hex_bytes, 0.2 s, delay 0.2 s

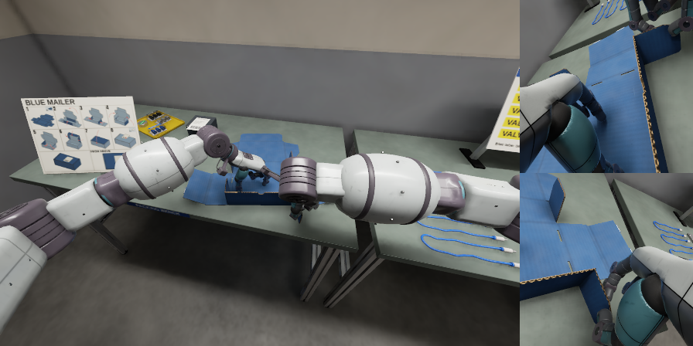R 138 536 364, -7 99 -8, 74 10 66, 3, tips 28 41 135, 33 72 138, 8 56 78. L -26 561 509, 0 100 1, -94 0 -35, 53, tips 20 -6 153, 23 -104 154, 9 -54 91. Base. Camera 584, 0 70 72, 100 0 0

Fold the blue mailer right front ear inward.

8237A7814800800800DF58017F87FD7CF8437EF8007FE83C800800800800800800915800800800800800800800800800800800800
